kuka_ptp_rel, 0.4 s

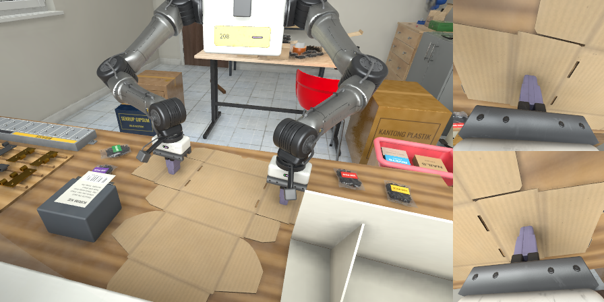R joints 55 29 -71 87 60 -89 67, 547 -143 15, 1 0 -100, -24 -97 0, 0. L joints 65 26 -80 68 69 -80 28, 623 177 15, 1 0 -100, -23 -97 0, 0. Torso joints 288. Base. Camera 1151 102 480, -83 -12 -54, -15 99 1

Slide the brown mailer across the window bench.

R: PTP_REL {A1 -2.26, A2 3.17, A3 -0.33, A4 8.17, A5 -0.93, A6 -0.96, A7 3.10}
L: PTP_REL {A1 -1.77, A2 5.59, A3 -1.04, A4 12.96, A5 -1.46, A6 -0.56, A7 9.19}
SET_base({forward -0.3, left 0.0, turn_left 0.00})
